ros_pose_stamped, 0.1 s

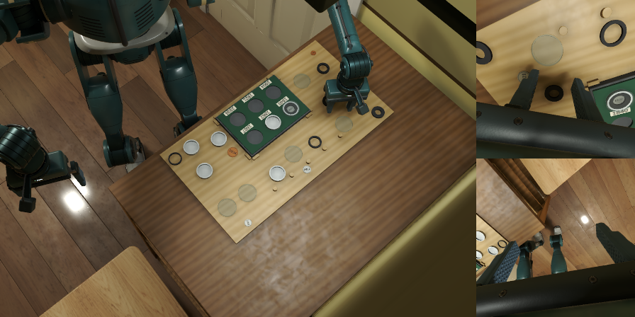R 509 -219 1095, 0 0 -100, 0 -100 0, 110. L 385 537 872, 1 0 -100, -17 -99 0, 48. Base. Camera 981 52 2141, -38 12 -92, 27 96 1
right_pose: {position: {x: 0.5093, y: -0.2191, z: 1.0946}, orientation: {x: -1.000, y: 0.000, z: -0.001, w: 0.000}}
right_gripper: {position: 0.1100}
left_pose: {position: {x: 0.3850, y: 0.5368, z: 0.8715}, orientation: {x: 0.996, y: -0.087, z: 0.004, w: 0.000}}
left_gripper: {position: 0.0479}
base: {forward: 0.0000, left: 0.0000, turn_left: 0.000}

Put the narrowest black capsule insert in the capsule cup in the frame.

right_pose: {position: {x: 0.5096, y: -0.2189, z: 1.0946}, orientation: {x: -1.000, y: 0.000, z: 0.000, w: 0.000}}
left_pose: {position: {x: 0.3919, y: 0.5899, z: 0.8715}, orientation: {x: 0.996, y: -0.087, z: 0.001, w: -0.003}}
base: {forward: -0.0002, left: -0.0002, turn_left: 0.000}
